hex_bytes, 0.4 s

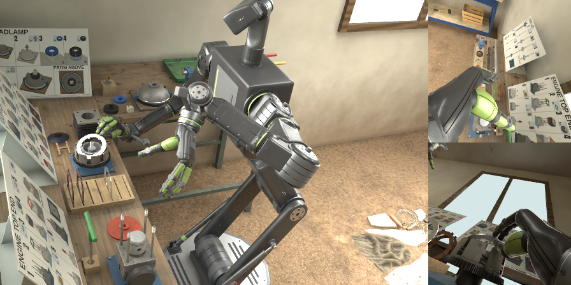R -278 1082 1524, -53 2 -85, 0 -100 -2, 1, tips 15 40 123, 24 57 125, 6 57 125, -10 43 56, -22 41 51. L -44 756 934, -74 61 -29, -55 -29 78, 96, tips 15 12 123, 21 -106 124, 4 -106 125, -13 -107 122, -28 -104 102. Base. Camera 1186, 8 57 82, 99 -14 0

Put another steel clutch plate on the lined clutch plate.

7CE81A697800800800EF97FF7F67FE8008008008008008008008008008008008008017FF805800800800000800800800800800800800800800800800800800800800800800800
